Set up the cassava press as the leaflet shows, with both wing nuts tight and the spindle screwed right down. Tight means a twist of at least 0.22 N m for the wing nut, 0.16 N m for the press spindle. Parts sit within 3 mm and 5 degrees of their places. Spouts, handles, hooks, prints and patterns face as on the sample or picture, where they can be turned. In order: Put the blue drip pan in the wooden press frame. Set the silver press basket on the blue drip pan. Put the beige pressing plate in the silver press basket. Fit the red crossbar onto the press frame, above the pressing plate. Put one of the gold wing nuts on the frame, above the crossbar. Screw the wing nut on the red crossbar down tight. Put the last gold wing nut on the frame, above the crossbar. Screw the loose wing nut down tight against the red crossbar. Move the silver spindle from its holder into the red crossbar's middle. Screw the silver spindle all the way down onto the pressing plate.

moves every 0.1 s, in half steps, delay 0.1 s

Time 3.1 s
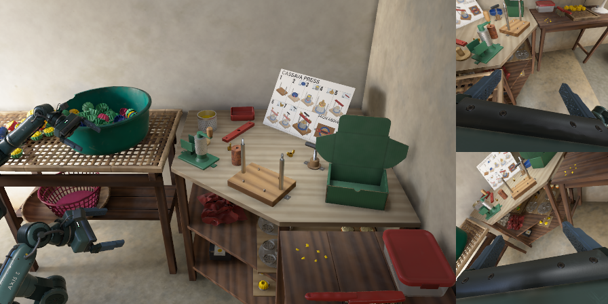C532 R410689454564548560554528420110e348693358 L354692588584548474461519410110e247710595

hold
R500494500 L500494500
R500480500e500482500 L500480500e500480500
R500466500e498462499 L500466500e500464500
R500456500e502456501 L500456500e500456500
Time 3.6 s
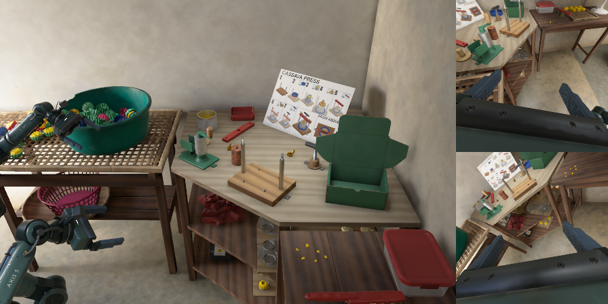C532 R410685454564548560554528420110e349692358 L354688588584548474461519410110e248709595

R500454500e504460501 L500456500e501456503
R500460500e502462501 L500460500e500460500
R500474500e496466499 L500472500e500470496
hold
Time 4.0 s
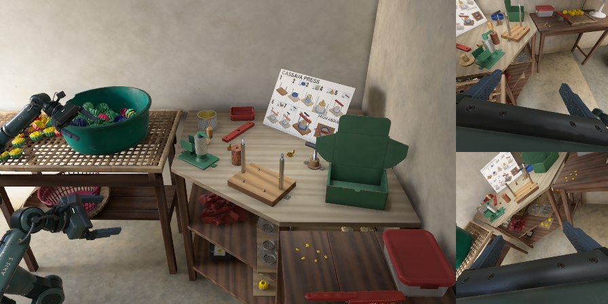C532 R410676454564548560554528420110e349682358 L354679588584548474461519410110e248699596

hold
hold
hold
hold
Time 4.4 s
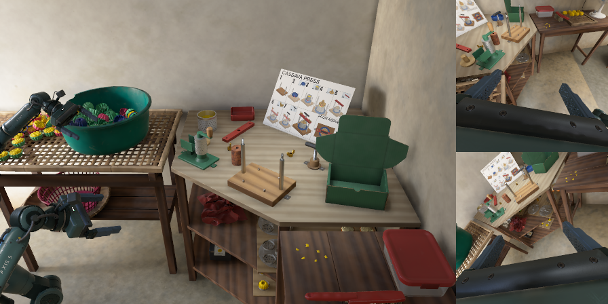C532 R410676454564548560554528420110e348680358 L354679588584548474461519410110e247697595

L500488500501498503500
L499474502500496506500
L499454502500494513500
L499442502501494515500
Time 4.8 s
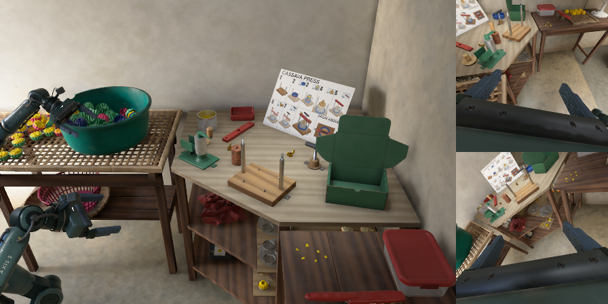C532 R410676454564548560554528420110e348680358 L354675588583551475462517409110e248694597

L497448501500494513500
L497466501499494508500
L499484502
hold
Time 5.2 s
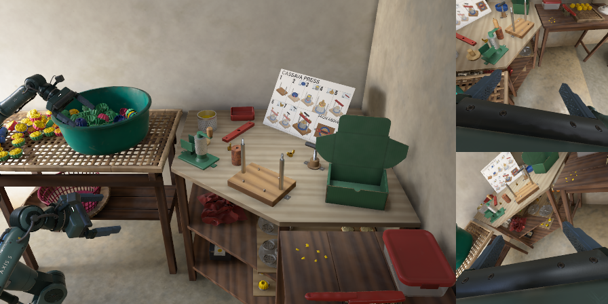C532 R410676454564548560554528420110e348680358 L353665589579558479465514407110e248677603

L500500500
hold
hold
B503500498
B509501494
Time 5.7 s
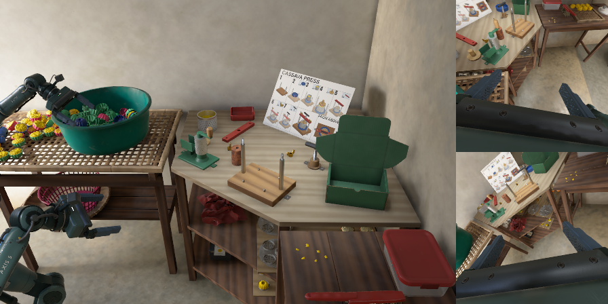C532 R410676454564548560554528420110e348680358 L353665589579557479465514407110e248676603

B517502490
B524503487
B530504483
B535505479
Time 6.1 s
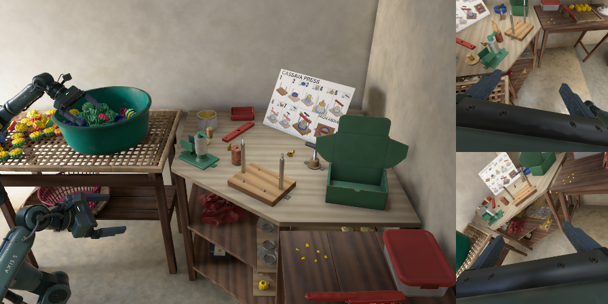C532 R414675453565548559552528419110e351680359 L360665589579557477463514408110e257676607

B541505475
B547505472
B552506470
B556506467
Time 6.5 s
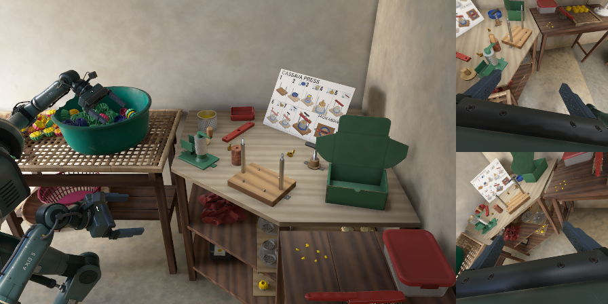C532 R430675451570548553545528415110e359680362 L387665591577557471456514411110e283676616

B560506465
B563506463
B566507461
B568507459
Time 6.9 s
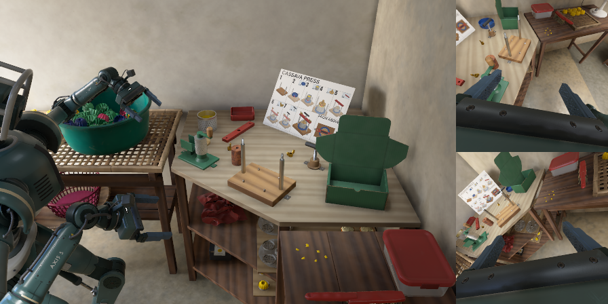C532 R451675447575548545536528411110e370680366 L423665590573557463447514417110e323676626

B569507459
B570507459
B571507458
B570507458
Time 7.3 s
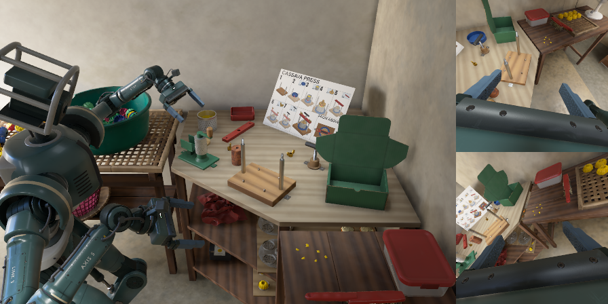C532 R474675438580548536524528407110e384680368 L465665584568557454437514424110e370676632

B569507459
B567507460
B565507462
B562507464
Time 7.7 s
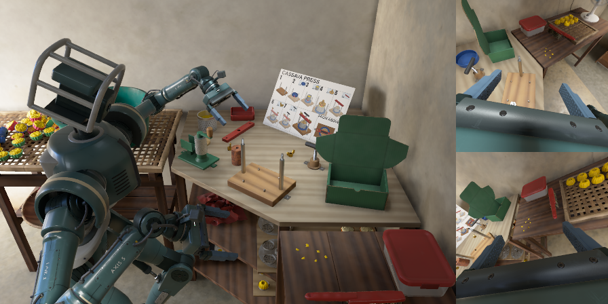C532 R496675427584548525512528405110e398680368 L506665573561557446427514433110e418676632

B559506465
B554506467
B549505471
B544505474
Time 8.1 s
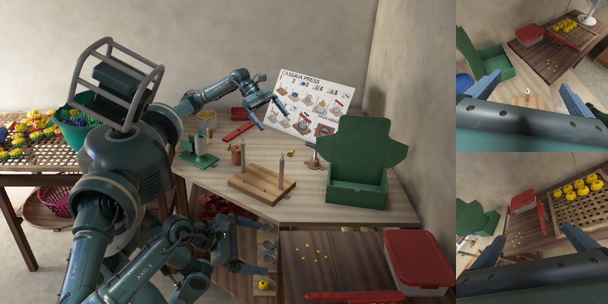C532 R514676415586548516502528404110e410680367 L540665559555557439420514441110e458676628

B539505477
B533504480
B527503484
B521503488
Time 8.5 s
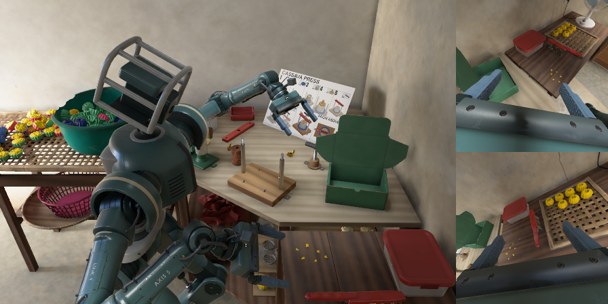C532 R525676406587548510495528404110e418680366 L561665547551557436416514447110e485676622

B514502492
B507501496
B506502499
R498498501 B514508500
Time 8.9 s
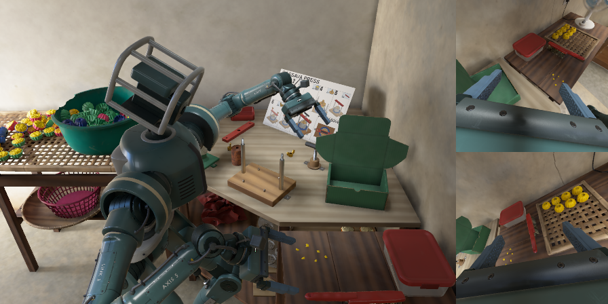C532 R529676402587548507492528404110e421680365 L569665543549557434415514449110e495676619

B526514500
B532517500
B527515500
B514508500
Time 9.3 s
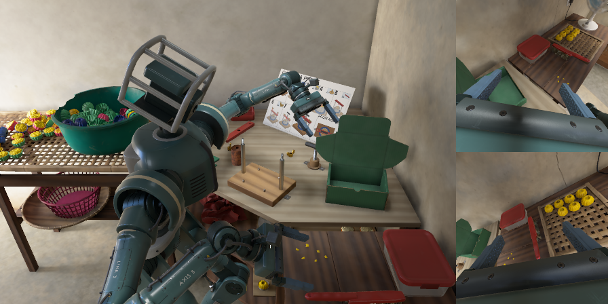C532 R540675404587548507492528404110e432680367 L580665545549557434415514449110e506676622

hold
hold
hold
hold
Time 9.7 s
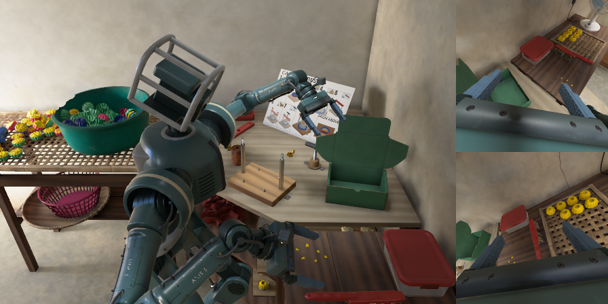C532 R543675405587548507492528404110e436680368 L583665545549557434415514449110e510676622

hold
hold
E505502
E526510
E556521
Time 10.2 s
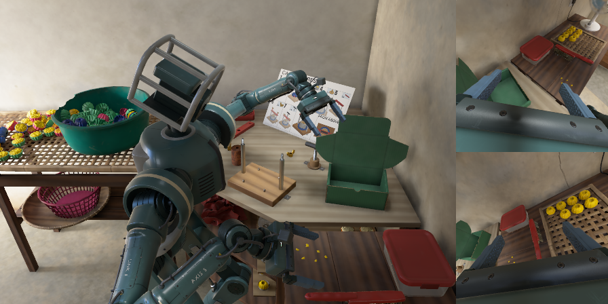C532 R543675405587548507492528404110e436680368 L583665546549557434415514449110e509676622

E582531
E592535
E579530
E550519
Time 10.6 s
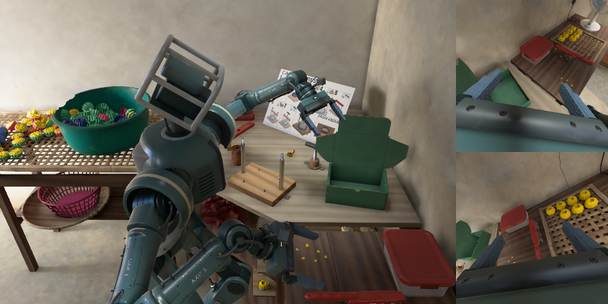C532 R544675405587548507492528404110e436680368 L583665546549557434415514449110e510676622

hold
hold
hold
hold
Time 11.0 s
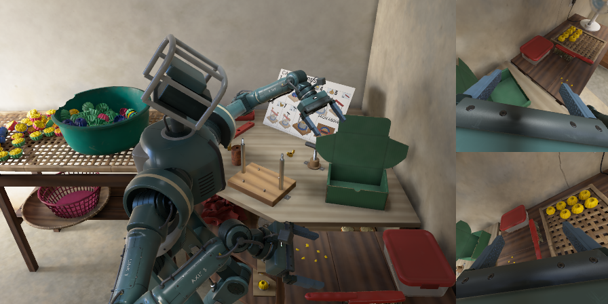C532 R544675405587548507492528404110e436680368 L583665546549557434415514449110e510676622

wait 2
L500484500502498502500
L500470500503498505491
L499460504503496505500e468376521
L499456508503494505500e454356511
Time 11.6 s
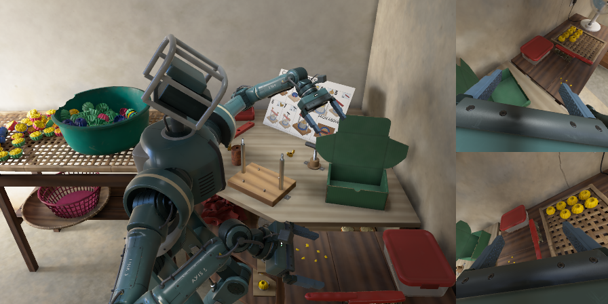C532 R544675405587548507492528404110e436680368 L583662545548559435415513449104e509668624

L499452506505494507500e468382497
L499452504505496507495e486418488
L495452521505494507500
L489458543507492509493
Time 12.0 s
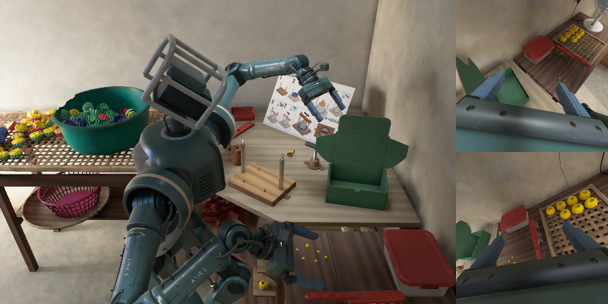C532 R544675405587548507492528404110e435680368 L583651547548564440417511446096e502642624

L485490560506492511500
L483526570506492511494e507582517
L490540567507494509500e547636507
L501542557509494509500e571640487
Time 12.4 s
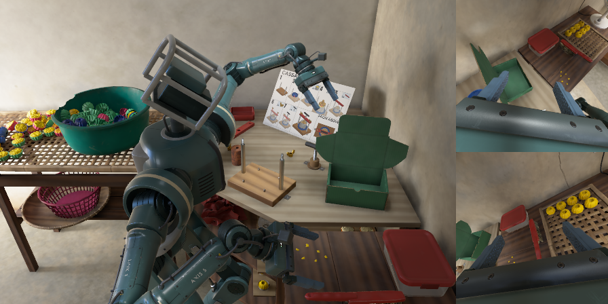C532 R543675405587548507492528404110e436680368 L580648557547569445419508442085e500648626

L508544554509492509500
L518542557509492509493
L534548572510490512500
L546548572510490514493
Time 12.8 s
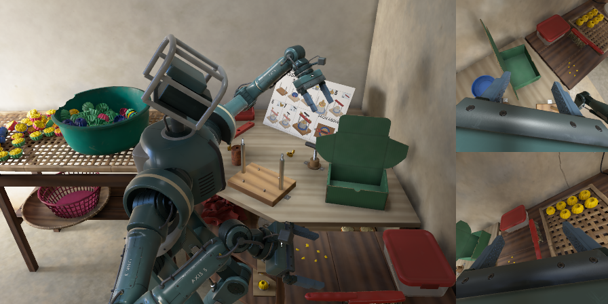C532 R544675405587548507492528404110e436680368 L581657572544575452422506437076e511671623

L548540560508492511500e499472504
L547528552507492507500e517486494
L551530552509490509493
L560538558510490512500
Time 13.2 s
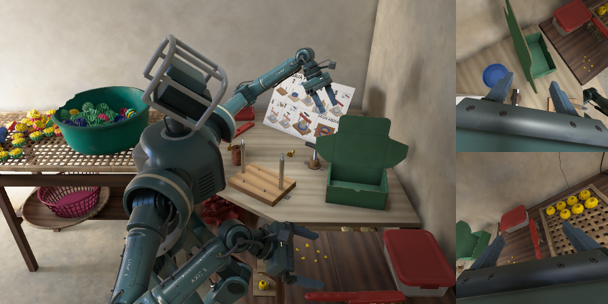C532 R543675405587548507492528404110e435680368 L591666586540582459426503433069e512667623

L564552556510490512493
L561566550510490512500
L551580538512490512494
L539594522512488514500
